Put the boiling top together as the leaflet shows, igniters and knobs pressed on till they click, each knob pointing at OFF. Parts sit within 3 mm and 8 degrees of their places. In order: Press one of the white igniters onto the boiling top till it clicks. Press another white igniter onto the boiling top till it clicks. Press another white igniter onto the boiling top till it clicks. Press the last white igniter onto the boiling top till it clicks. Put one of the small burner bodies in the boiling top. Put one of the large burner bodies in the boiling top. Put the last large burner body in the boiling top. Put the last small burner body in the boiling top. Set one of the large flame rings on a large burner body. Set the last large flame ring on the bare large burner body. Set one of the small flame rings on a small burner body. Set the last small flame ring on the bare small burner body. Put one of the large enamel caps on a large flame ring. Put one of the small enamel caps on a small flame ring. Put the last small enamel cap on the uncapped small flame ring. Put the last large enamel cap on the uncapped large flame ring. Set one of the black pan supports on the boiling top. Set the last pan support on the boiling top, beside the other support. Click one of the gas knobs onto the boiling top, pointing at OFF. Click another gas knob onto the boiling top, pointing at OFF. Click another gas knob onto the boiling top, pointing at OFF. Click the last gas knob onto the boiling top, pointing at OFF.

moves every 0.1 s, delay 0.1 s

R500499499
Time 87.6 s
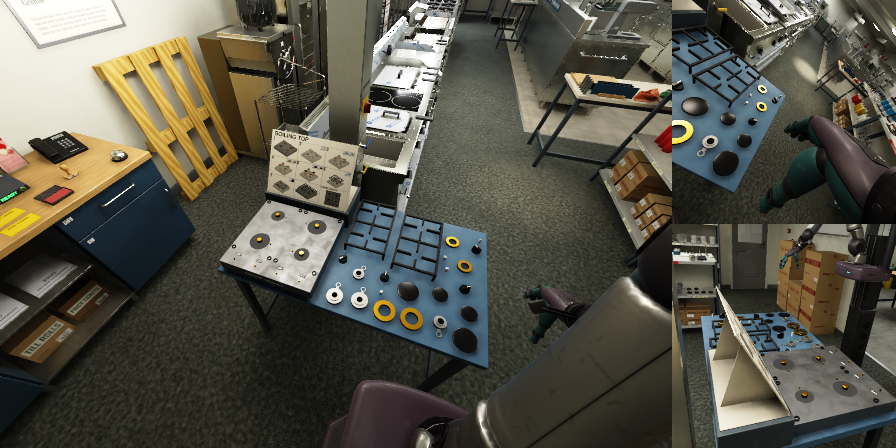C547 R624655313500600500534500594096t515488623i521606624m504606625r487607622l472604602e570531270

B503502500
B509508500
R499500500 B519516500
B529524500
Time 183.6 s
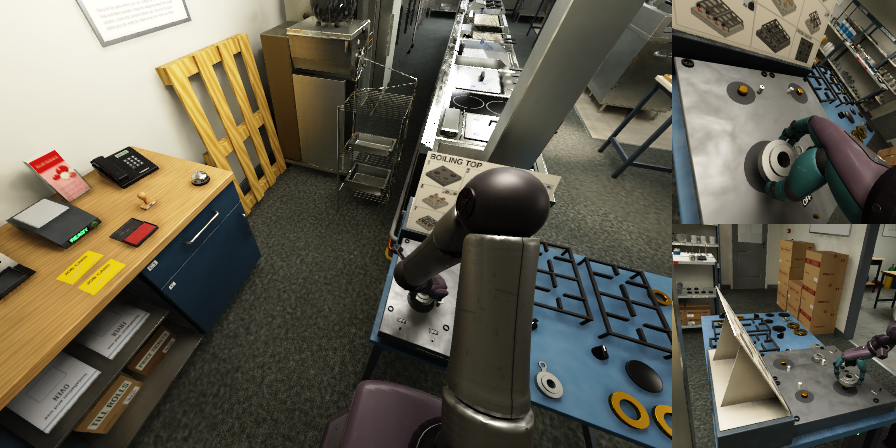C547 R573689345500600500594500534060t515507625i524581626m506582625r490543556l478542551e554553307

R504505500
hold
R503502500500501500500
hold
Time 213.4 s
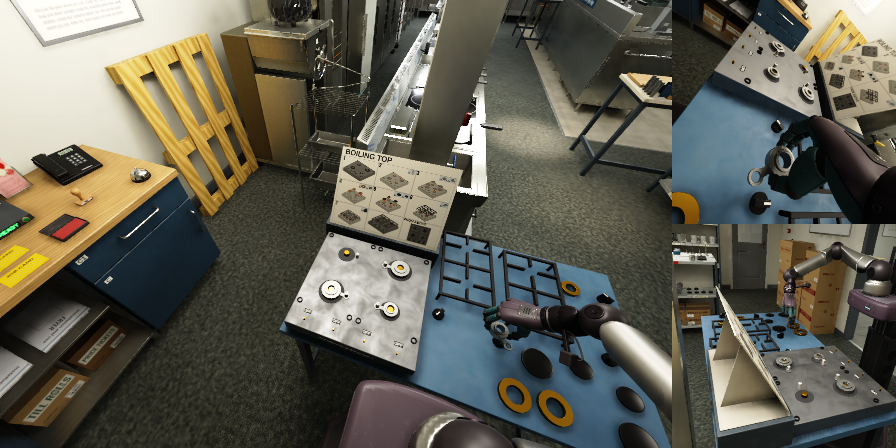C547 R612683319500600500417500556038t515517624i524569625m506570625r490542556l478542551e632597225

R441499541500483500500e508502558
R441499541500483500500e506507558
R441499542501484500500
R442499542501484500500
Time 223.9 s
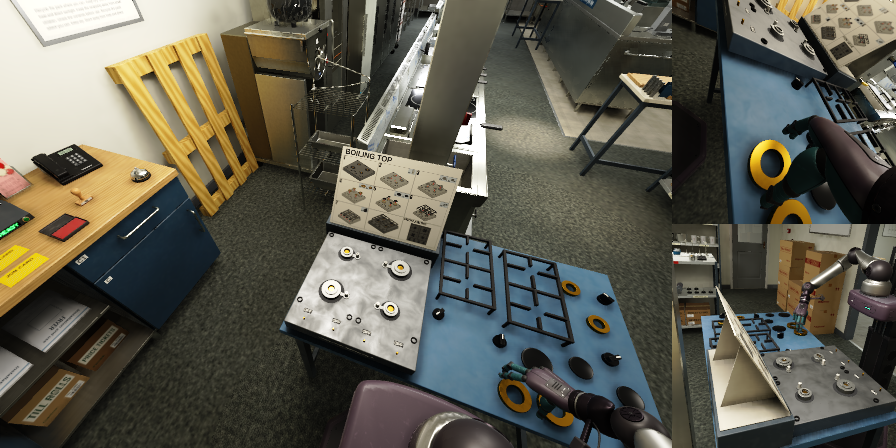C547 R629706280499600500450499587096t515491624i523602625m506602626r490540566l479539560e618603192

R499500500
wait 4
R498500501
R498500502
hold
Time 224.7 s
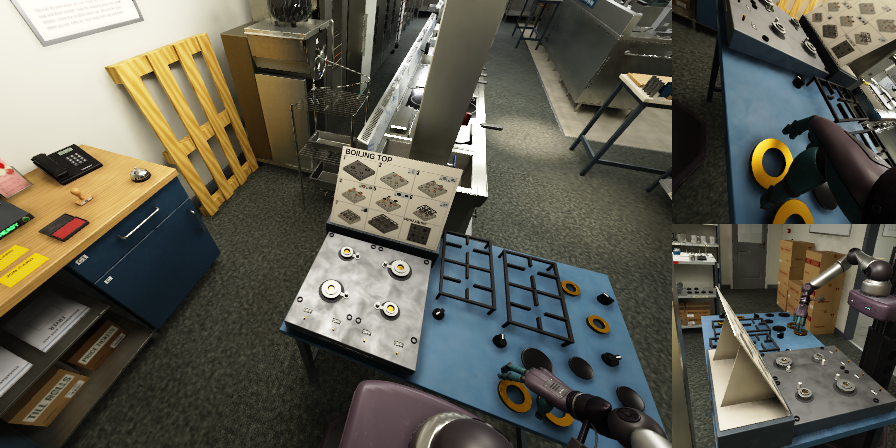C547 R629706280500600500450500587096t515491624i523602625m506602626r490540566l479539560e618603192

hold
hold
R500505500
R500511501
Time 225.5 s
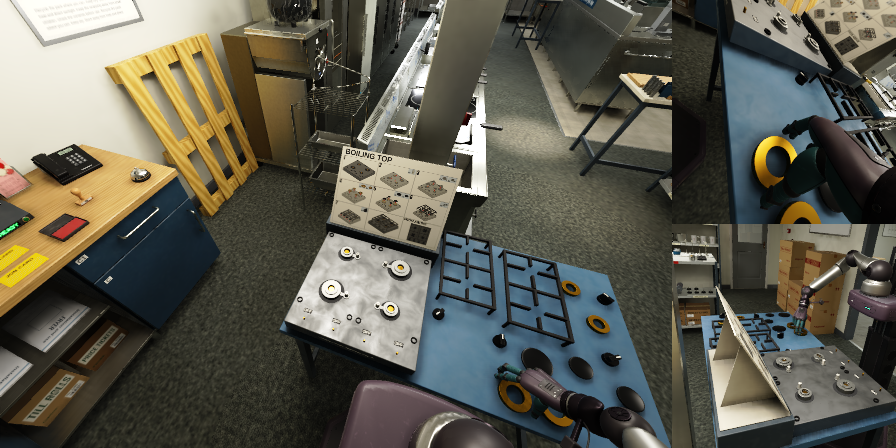C547 R629712281500600500450500587096t515491624i523602625m506602626r490540566l479539560e619607193

hold
hold
Rt500505500i500495500m500496500
hold
Rt499505500m500496500
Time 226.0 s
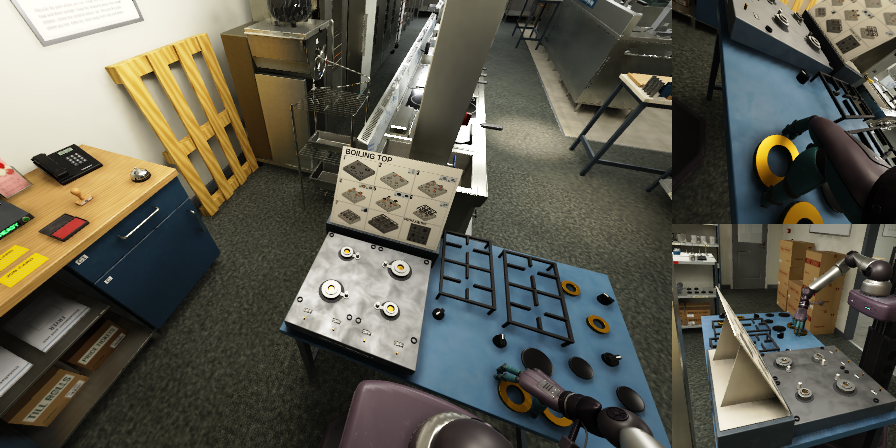C547 R629712281500600500450500587088t516496624i523597626m506599625r490540566l479539560e619608194

Rt499505500i500496500m500495500
Rt500505500i500496500
Rt500500501i500496500m500495500
Rt500498500i500501500m500495500
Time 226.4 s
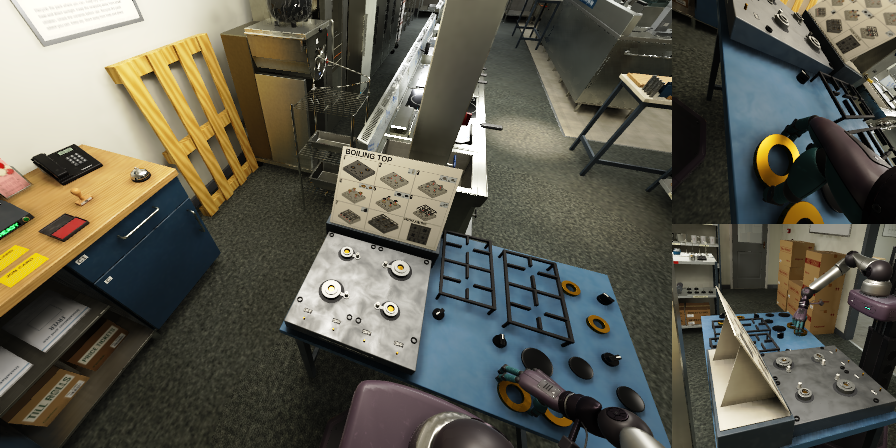C547 R629712281500600500450500587081t515498624i523594625m506594625r490540566l479539560e619608194

Rt500499500m500495500
Rt500506501i500498501m500498500l500500499
Rt501518501i500491500m500494499r500501498l501501498
Rt501528500i500486500m500489499r500500497l501500497
Rt501529499i499487500m500487498r500500497l501501497
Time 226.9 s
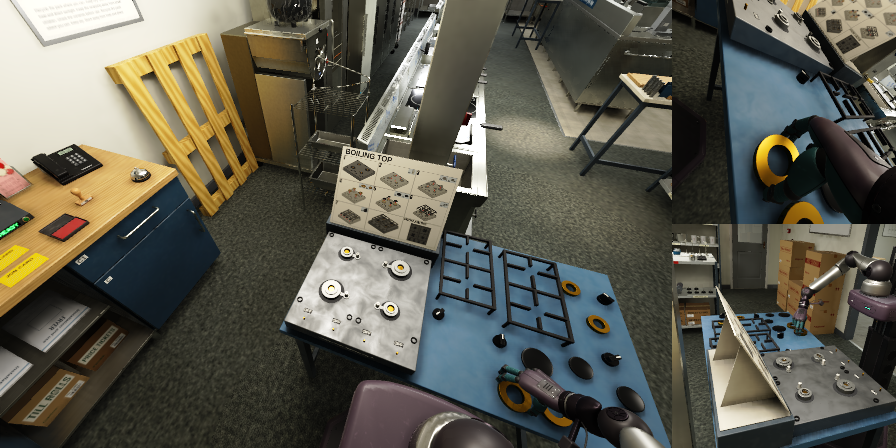C547 R629712281500600500450500587077t515500625i524592626m506592625r490541564l479539558e619608194

R499498500i499485500m500485498r500500497
R499490501r500500497l501500498
R498479502r500500497l500500498
R494464507l500500498
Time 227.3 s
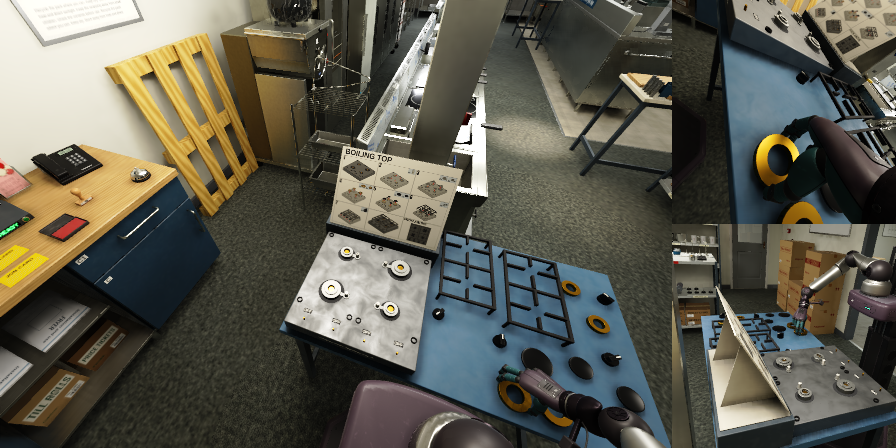C547 R629710281500600500450500587076t515500625i524592625m506591625r490540561l479539555e619606193

R489452513m500486499r500501497l500500498
R480449525e499462508
R473452535r500501498l500501498
R467461544
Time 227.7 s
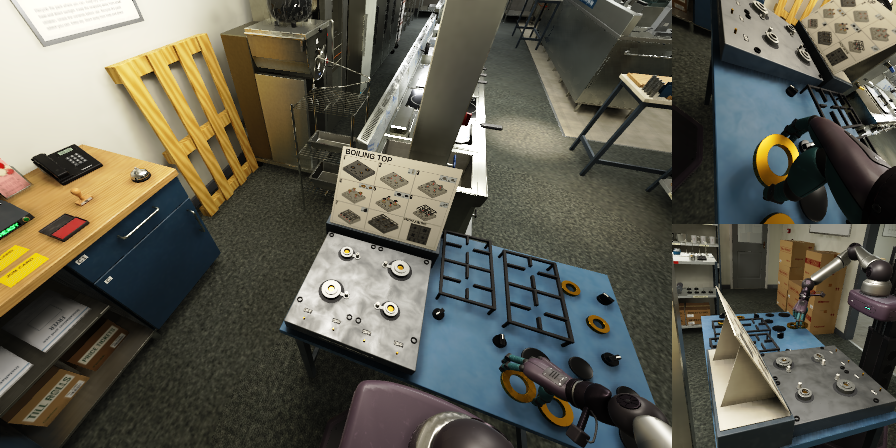C547 R624694288500600500450500587076t515500625i524592625m506591625r490541558l479540553e619594196

R464469549
R461477552r500501499l500501499
R460483553
R459487554
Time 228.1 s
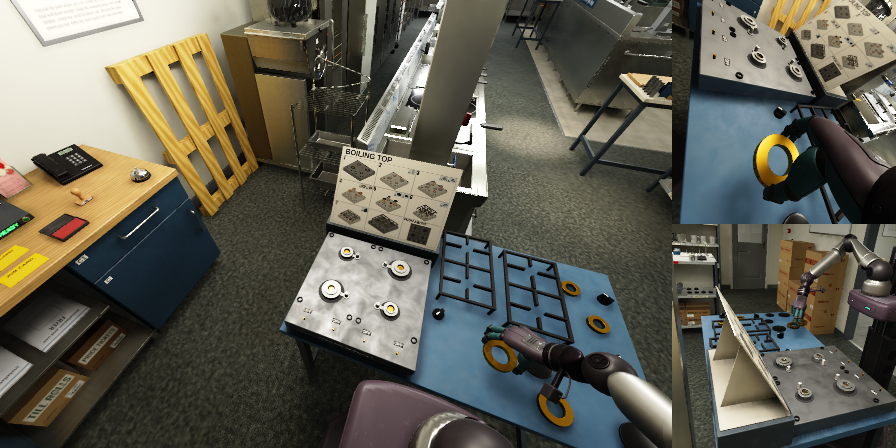C547 R611686305500600500450500587076t515500625i524592625m506591625r490542557l478541551e624583211

R459490554r499501499
R458493555
R458495555
R458497555
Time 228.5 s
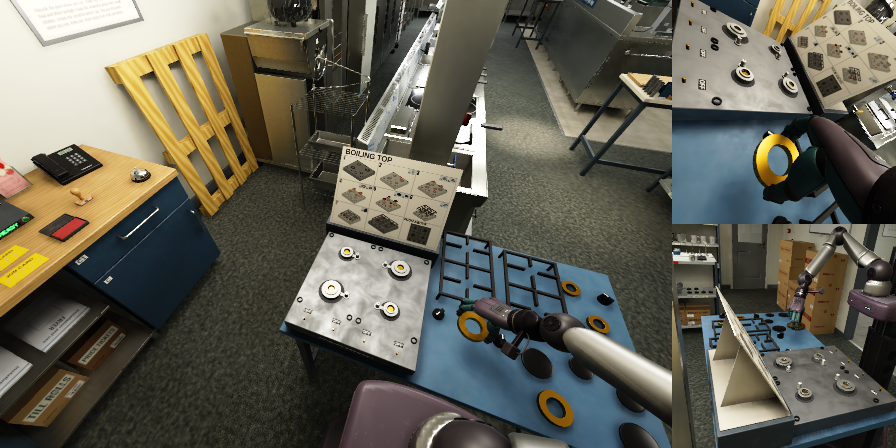C547 R597683323500600500450500587076t515500625i524592625m506591625r490543556l478541551e627575234

R459498554
R459499554
R459499554
R459499555
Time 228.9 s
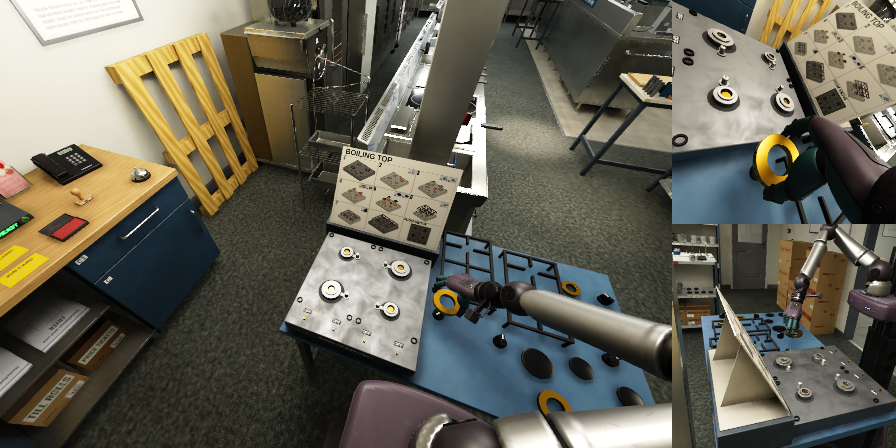C547 R584683341500600500450500587076t515500625i524592625m506591625r490543556l478541551e622570260

R459500554
R459500554
R459501553
R460503553
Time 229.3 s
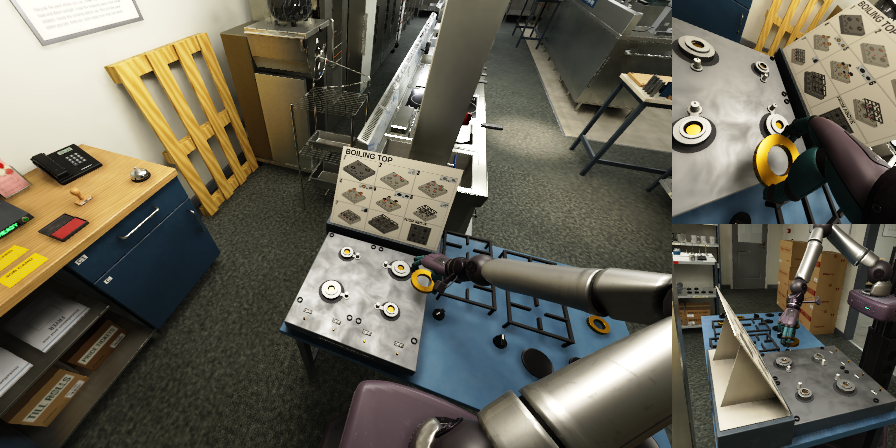C547 R570684360500600500450500587076t515500625i524592625m506591625r490543556l478541551e612568282

R463506549
R472511536
R483514521
R493511509
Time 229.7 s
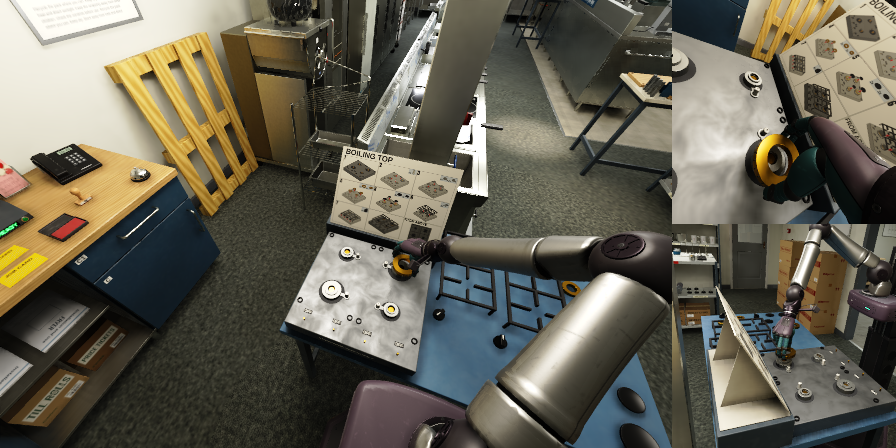C547 R560687373500600500450500587076t515500625i524592625m506591625r490543556l478541551e603571297

hold
hold
R500499498
hold
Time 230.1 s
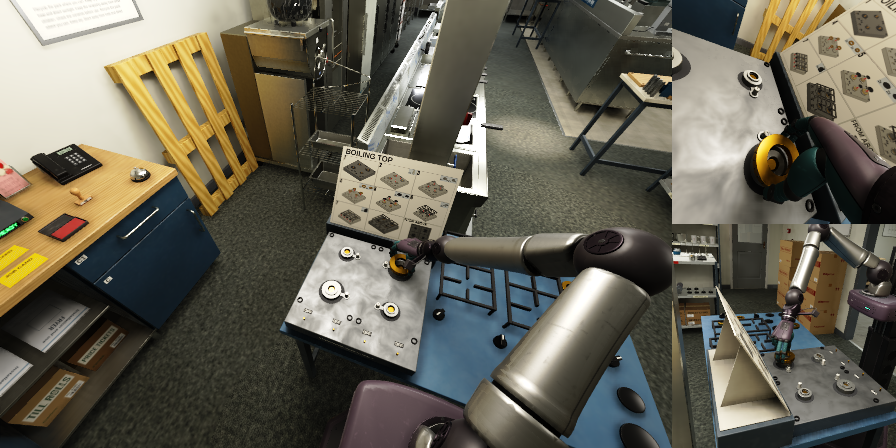C547 R559689374500600500450500587076t515500625i524592625m506591625r490543556l478541551e602572299

hold
hold
hold
R501498498
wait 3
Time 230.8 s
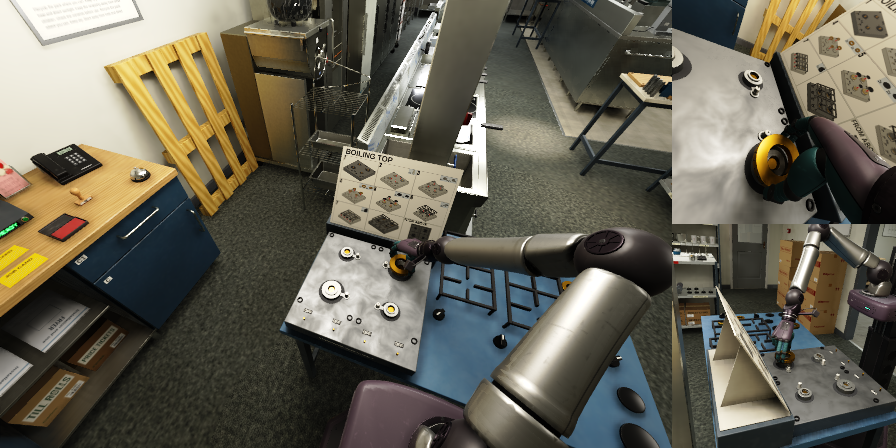C547 R559689374500600500450500587076t515500625i524592625m506591625r490543556l478541551e602572298

R501502499
R502505499
R502506499
hold
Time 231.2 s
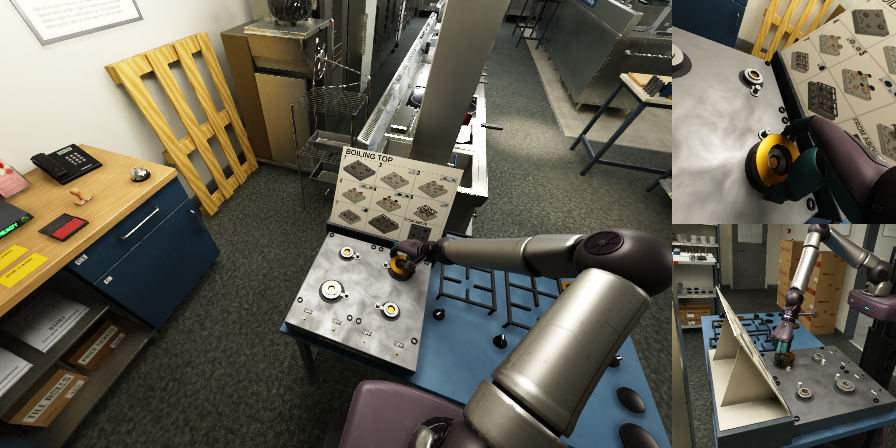C547 R560691374500600500450500587076t515500625i524592625m506591625r490543556l478541551e603573299

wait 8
R500499499
R500501499
R500504499
R500505499
